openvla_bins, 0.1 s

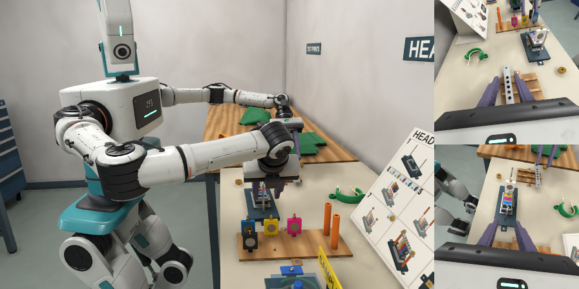R 135 136 832, 6 56 82, 100 -5 -4, 47. L 282 48 1145, 3 87 -49, -100 5 2, 44. Base. Camera 489, -6 -95 -30

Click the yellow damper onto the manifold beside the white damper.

128 134 115 127 128 128 93 128 128 128 128 128 128 87 128 128 128
